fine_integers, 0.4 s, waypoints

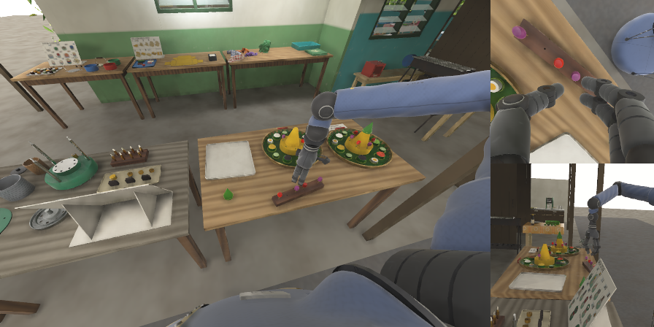R 567 -396 927, 0 -1 -100, -71 71 -1, 26, tips 0 -25 176, 15 24 178, -15 24 178. Base. Camera 130 -23 1548, 68 -16 -72, -23 -97 0
56712,-39601,92711,11992,-29026,114,2619,0,-2490,17641,1517,2386,17823,-1517,2371,17847,0,0,0

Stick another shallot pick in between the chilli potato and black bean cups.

56082,-39307,86124,11989,-28983,10,2580,0,-2408,17640,1517,2395,17817,-1517,2360,17852,-1,0,0
